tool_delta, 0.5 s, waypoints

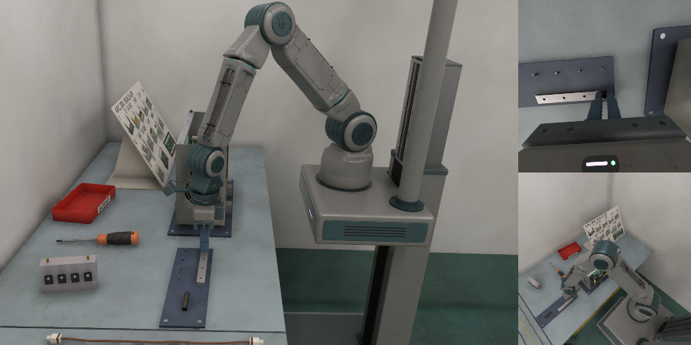R -101 610 1009, 0 100 1, -4 -1 100, 8. Base. Camera 639, 2 38 93, 100 -6 0

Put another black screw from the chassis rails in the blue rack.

R499500495500500500514 B500500500
